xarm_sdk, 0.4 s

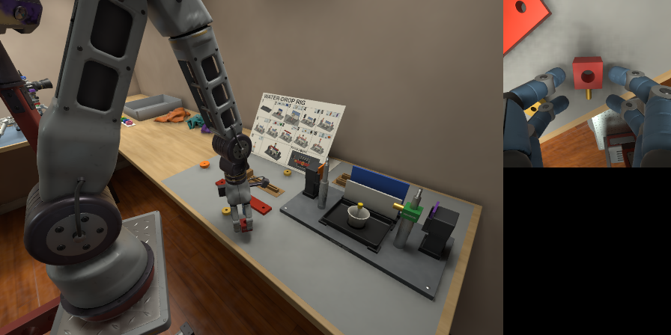R 627 99 798, 1 0 -100, -19 -98 0, 46, tips 18 -31 146, 18 31 147, -18 31 146, -18 -31 146. Base. Camera 489 -401 1291, 30 80 -52, 92 -38 -6
arm.set_servo_cartesian([627.2, 99.1, 798.5, -179.8, -0.5, -11.1])
arm.set_gripper_position(310)
arm.move_thumb(18.5, -30.8, 146.4)
arm.move_index(18.4, 31.2, 146.5)
arm.move_middle(-18.4, 30.6, 146.4)
arm.move_ring(-18.4, -30.7, 146.2)
base.move(0.0, 0.0, 0.0)

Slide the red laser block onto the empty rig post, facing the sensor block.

arm.set_servo_cartesian([627.2, 98.8, 780.8, -179.8, -0.5, -10.6])
arm.set_gripper_position(197)
arm.move_thumb(18.5, -20.6, 146.4)
arm.move_index(18.4, 20.8, 146.5)
arm.move_middle(-18.4, 20.6, 146.4)
arm.move_ring(-18.4, -20.7, 146.2)
